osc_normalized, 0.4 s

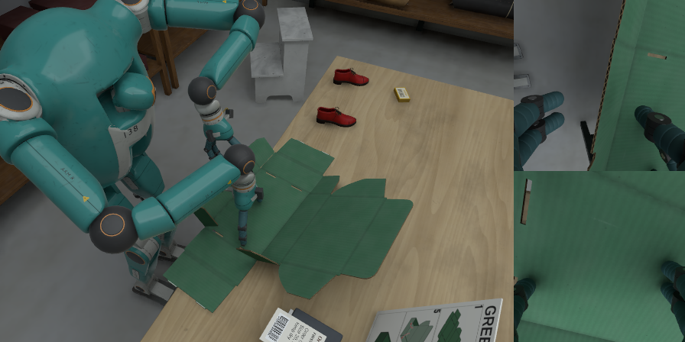R 494 -84 818, 7 2 -100, -12 99 2, 125, tips 0 -73 145, 12 68 147, -12 70 146. L 381 58 865, 28 -5 -96, 95 -14 29, 70, tips 0 44 145, 12 -43 146, -12 -43 146. Base. Camera 721 -621 1674, -23 62 -75, 94 34 -1

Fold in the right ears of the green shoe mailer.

[-0.132, 0.019, -0.003, -0.001, 0.001, 0.118, -0.73, 0.000, 0.006, 0.006, 0.000, 0.007, 0.002, 0.000, 0.000, 0.000, -0.170, -0.026, -0.025, -0.011, -0.022, 0.097, -0.11, 0.000, 0.000, 0.000, 0.000, 0.000, 0.000, 0.000, 0.000, 0.000, 0.000, 0.000, 0.000]
